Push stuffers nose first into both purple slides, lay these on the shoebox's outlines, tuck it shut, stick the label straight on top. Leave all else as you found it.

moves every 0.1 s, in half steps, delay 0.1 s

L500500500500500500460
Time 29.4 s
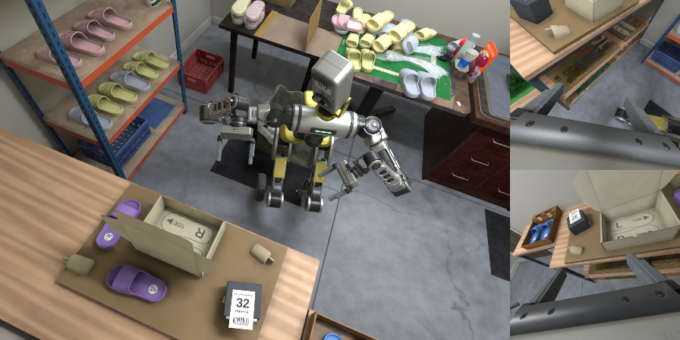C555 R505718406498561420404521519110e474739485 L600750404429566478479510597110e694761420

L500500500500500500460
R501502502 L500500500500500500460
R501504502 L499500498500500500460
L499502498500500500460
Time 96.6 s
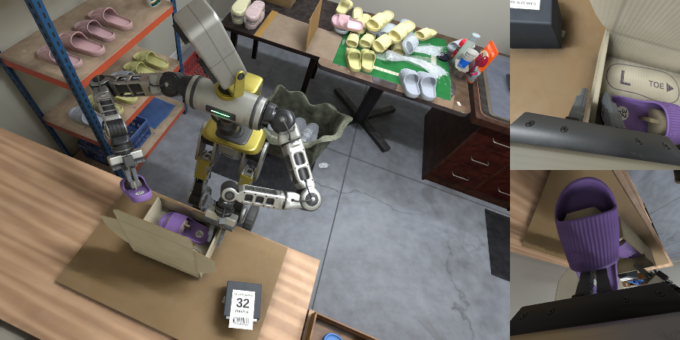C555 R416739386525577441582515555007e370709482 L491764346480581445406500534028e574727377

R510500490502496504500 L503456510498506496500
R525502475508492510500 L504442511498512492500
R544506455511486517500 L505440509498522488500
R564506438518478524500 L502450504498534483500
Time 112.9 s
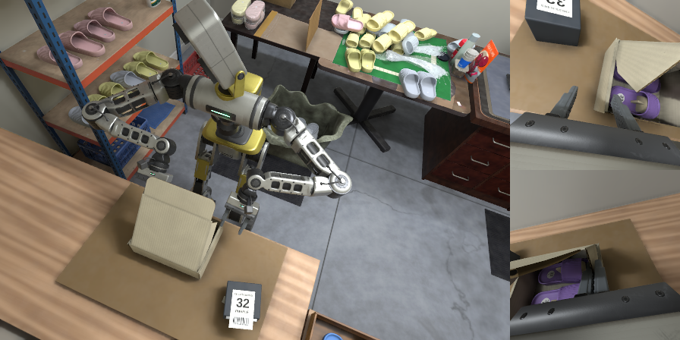C555 R429737367473558423406499533002e378705440 L505750354465580451407478530062e597707384

L506498494540490535500
L502494495540488535500
L498492496540488535500
L496488493539488533500
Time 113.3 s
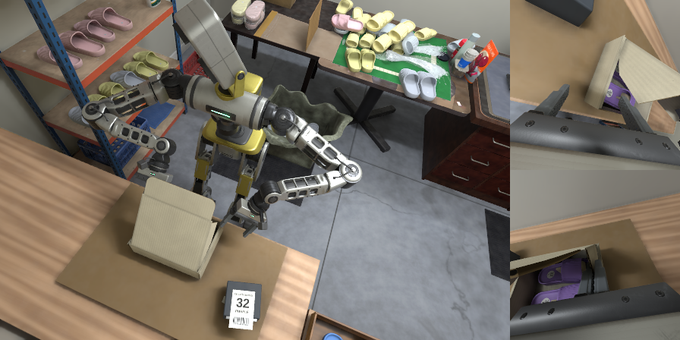C555 R429737367473558423406499533002e378705440 L507750353446580472416448512090e605703391

L492484493541490532500
L488482491541490532500
L485480490541490532500
L482478492543490533500
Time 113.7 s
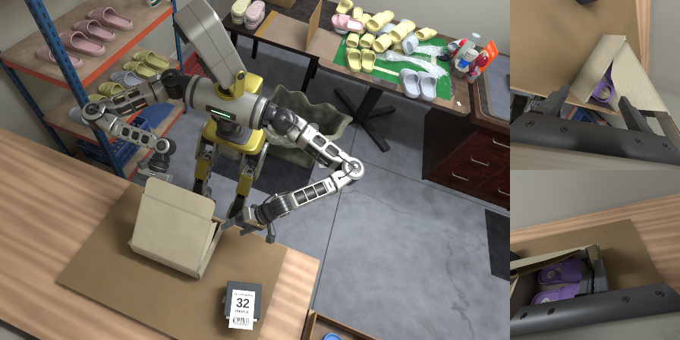C555 R429737367473558423406499533002e378705440 L506746351429570489432428487090e607702393

L479474491543490533500
L476474490542492531500
L474474489542496531500
L472476490542498531500
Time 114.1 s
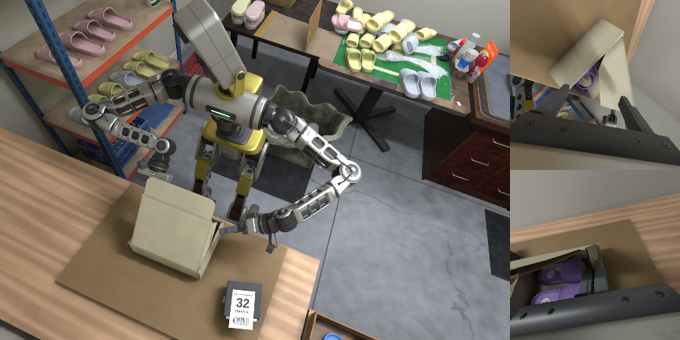C555 R428737367473558423406499533002e378705440 L501741348414551503452423458090e604706392

L470478491542500531500
L466480492537500530500
L461486496528500521500
L457496501519502514500
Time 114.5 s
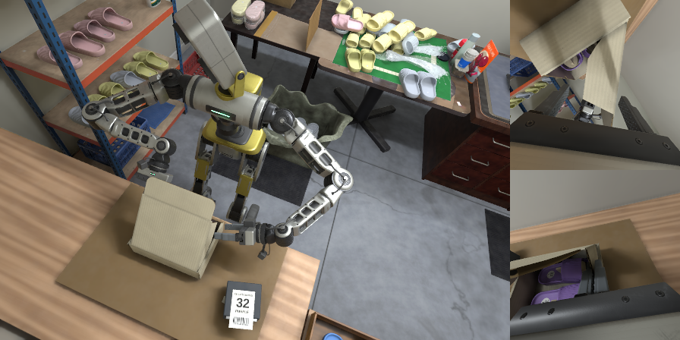C555 R428737367473558423406499533002e378705440 L495736346405527515470430435090e599714388

L456502504
L458506507e478510485
L467506507500498500500e487502489
L480504504500498500477
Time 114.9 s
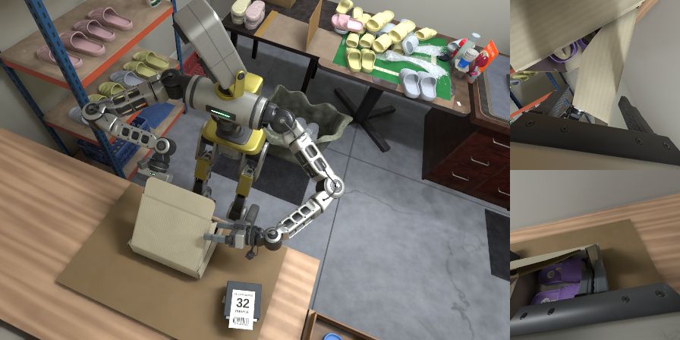C555 R428737367473558423406499533002e378705440 L486736347404519518474434429090e593718384

L492502502500500500500
hold
L498502501500500500496
hold
hold
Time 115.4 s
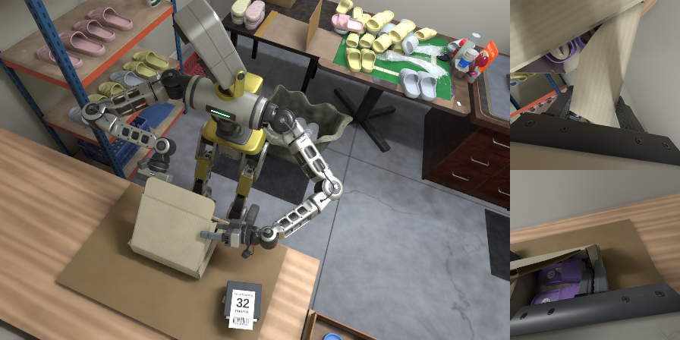C555 R428737367473557423406499533002e378705440 L483736347403519517475434429070e592718384

R500500500500500500520
hold
hold
hold
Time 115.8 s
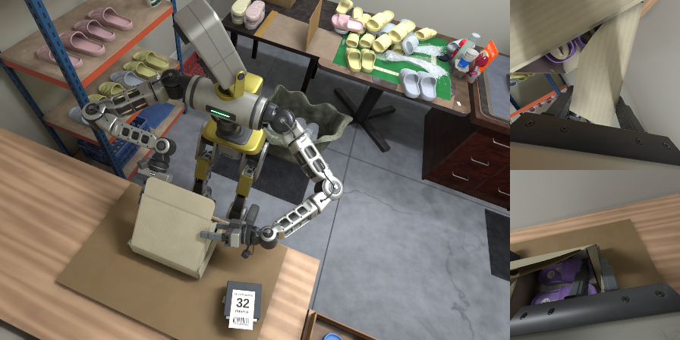C555 R428737367473557423406499533022e378705440 L483736347403519517475434429070e592718384

R502508508504500498500
R507522521513500495500
R510534538523502492500
R512544551527502492500
R497540552523500492500
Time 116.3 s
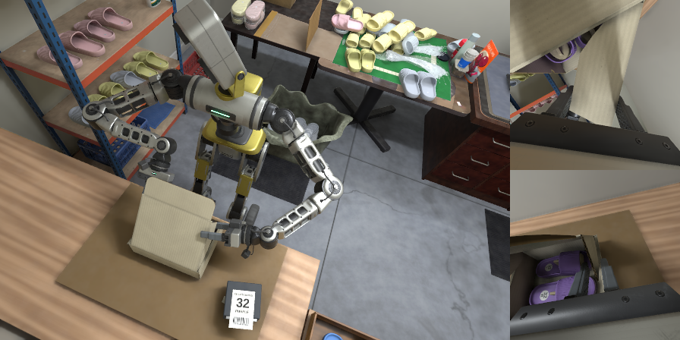C555 R430741371474565429406499533022e378706440 L483736347403519517475434429070e592718384

R473524547515500494500
R477492538506502494500e480480538
R511454528502506492500
R544424514500506491500 L500502500
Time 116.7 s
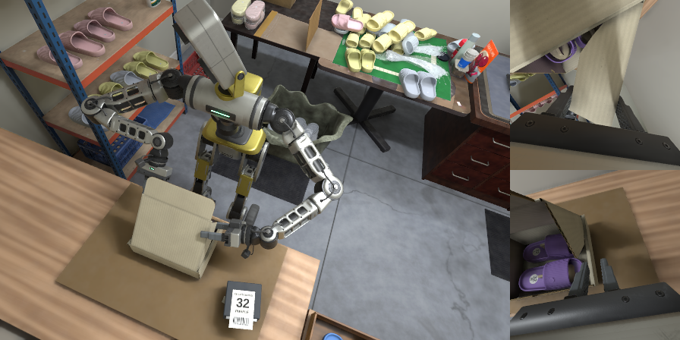C555 R427745382477574437406500534022e374705447 L483736347403519517475434429070e592718384

R566408505497502490500
R573400496492500490500e543448417
R576396488492496493500e544410423 Le500500500
R576398476491494496478e548380437
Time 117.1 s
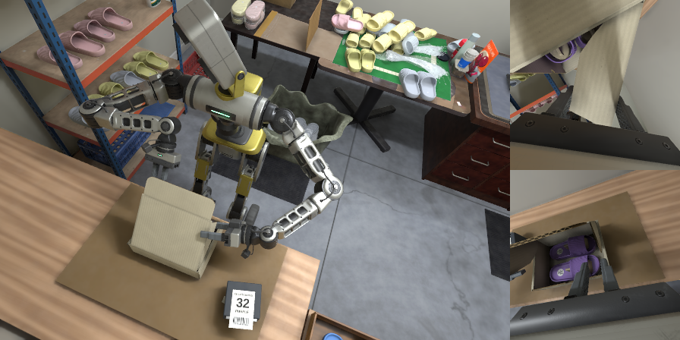C555 R439727383481574435407508536022e380698434 L483736347403519517475434429070e592718384

R575404466488492500500e554388450
R577418453489492504500e568416449
R582436437490492508500e578426450
R579468427493492513500e586444453
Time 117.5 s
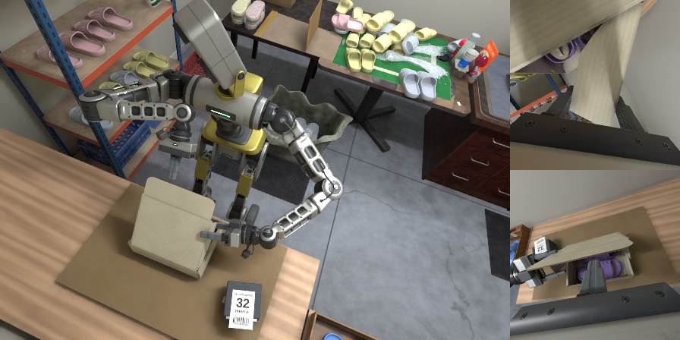C555 R456706376485569429405510530000e393675421 L483736347403519517475434429070e592718383

R571504422495494516500e583478452
R557532441496496514500e570504457
R538548477498498508500
R520556507 L500504500
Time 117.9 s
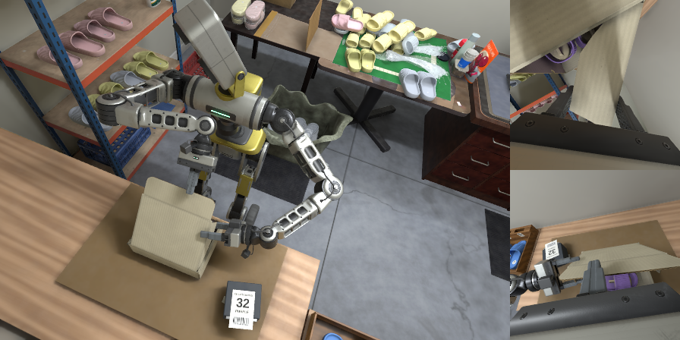C555 R472705362481565426404501526000e410668411 L483736347403519517475434429070e592718383

R513564523
R509572520
R503580510
R495582496
